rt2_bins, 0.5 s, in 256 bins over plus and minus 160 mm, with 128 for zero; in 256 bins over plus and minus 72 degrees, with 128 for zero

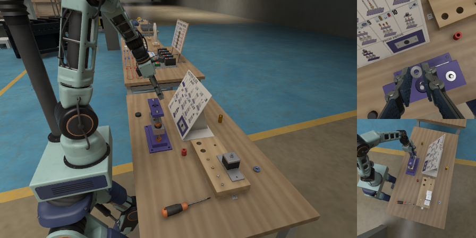R 348 321 269, 36 -2 -93, -11 -99 -2, 20. Base. Camera 194 -592 699, 22 82 -53, 96 -26 0

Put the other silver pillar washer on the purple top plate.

0 103 176 110 124 123 137 239 128 128 128
